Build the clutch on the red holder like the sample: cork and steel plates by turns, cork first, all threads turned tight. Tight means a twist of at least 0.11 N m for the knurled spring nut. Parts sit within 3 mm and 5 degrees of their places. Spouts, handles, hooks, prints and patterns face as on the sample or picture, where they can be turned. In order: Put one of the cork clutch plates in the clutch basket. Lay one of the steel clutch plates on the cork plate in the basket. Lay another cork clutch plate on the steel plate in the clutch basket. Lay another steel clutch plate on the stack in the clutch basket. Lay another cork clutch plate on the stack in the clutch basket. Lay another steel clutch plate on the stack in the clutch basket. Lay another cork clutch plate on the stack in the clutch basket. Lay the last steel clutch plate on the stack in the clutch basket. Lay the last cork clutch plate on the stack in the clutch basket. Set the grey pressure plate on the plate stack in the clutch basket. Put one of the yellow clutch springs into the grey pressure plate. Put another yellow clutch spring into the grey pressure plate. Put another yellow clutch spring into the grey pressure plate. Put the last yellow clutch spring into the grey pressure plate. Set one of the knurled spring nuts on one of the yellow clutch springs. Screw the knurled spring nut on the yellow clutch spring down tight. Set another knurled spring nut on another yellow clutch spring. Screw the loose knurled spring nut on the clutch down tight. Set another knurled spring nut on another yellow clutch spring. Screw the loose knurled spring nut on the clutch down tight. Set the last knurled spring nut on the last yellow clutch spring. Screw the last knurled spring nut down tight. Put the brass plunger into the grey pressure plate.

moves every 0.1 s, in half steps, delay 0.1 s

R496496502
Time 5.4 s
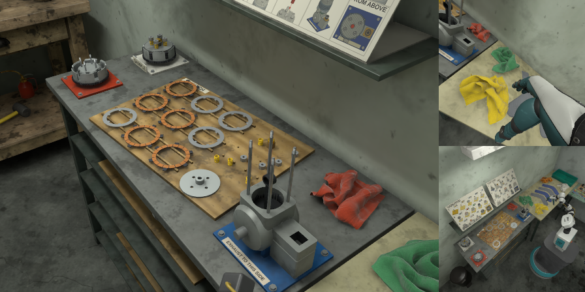C538 R537634309500600500580500560096t515488623i521606624m504606625r487607622l472604602e493643243

hold
hold
R499496503e492488489
R499498503e486482483
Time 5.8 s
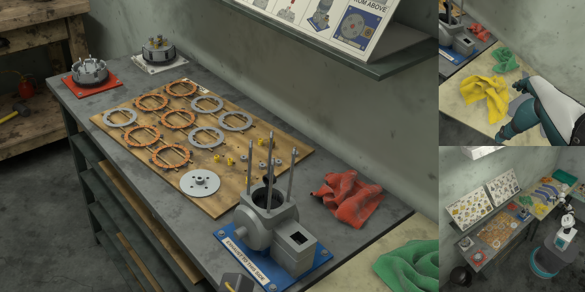C538 R537634309500600500580500560096t515488623i521606624m504606625r487607622l472604602e492642243

Re483474477
Re482474476
Re480466475
Re479462473
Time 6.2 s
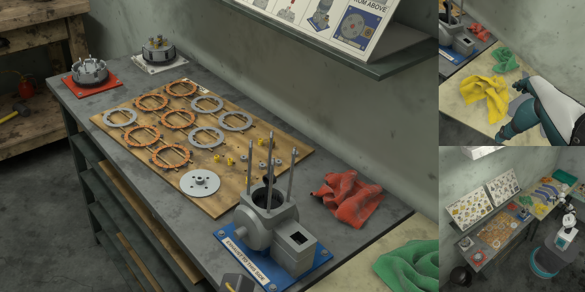C538 R537634309500600500580500560096t515488623i521606624m504606625r487607622l472604602e489637239

Re477458474
Re477456474
Re477454474
Re479456477
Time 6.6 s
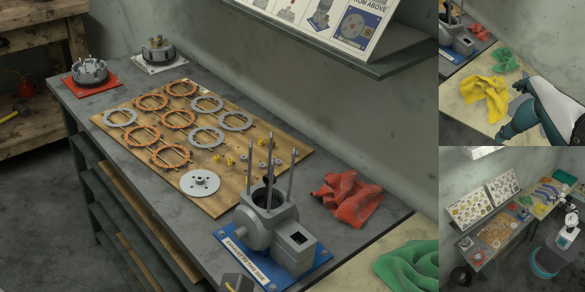C538 R537634309500600500580500560096t515488623i521606624m504606625r487607622l472604602e485628234

Re481460481
Re483466486
Re484472491
Re486478494
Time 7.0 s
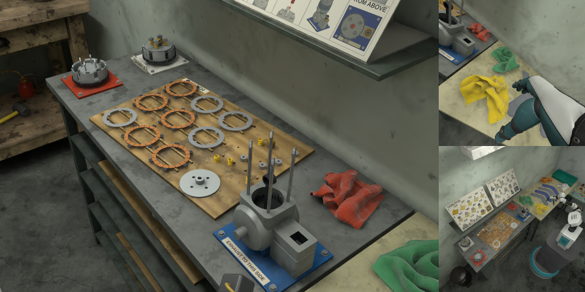C538 R537634309500600500580500560096t515488623i521606624m504606625r487607622l472604602e482623232

Re486484499
Re485488501
Re484488504
Re484490504
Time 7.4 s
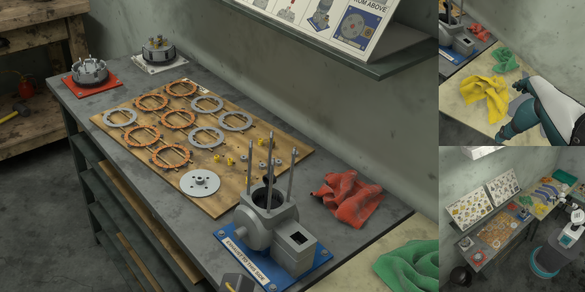C538 R537634309500600500580500560096t515488623i521606624m504606625r487607622l472604602e479620232

Re485492506
Re485492506
Re483492507
Re481492508
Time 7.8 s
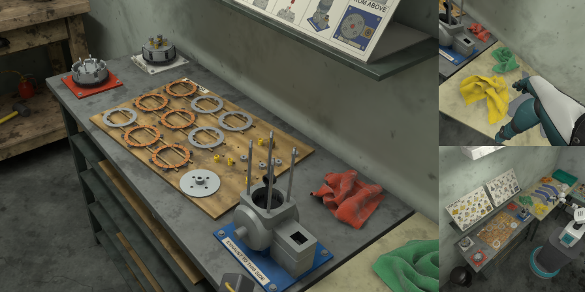C538 R537634309500600500580500560096t515488623i521606624m504606625r487607622l472604602e475619234

Re481490508
Re481488508
R499496503e481488508
Re481486508
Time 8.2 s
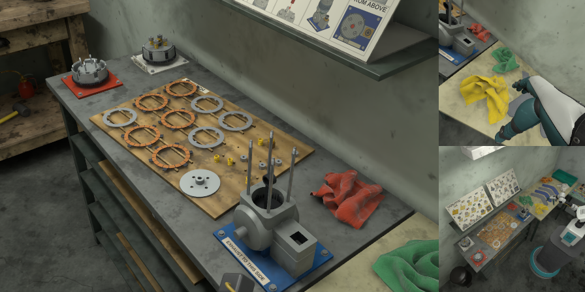C538 R537634309500600500580500560096t515488623i521606624m504606625r487607622l472604602e472618236

Re485488506
Re488488502
Re491490500
hold
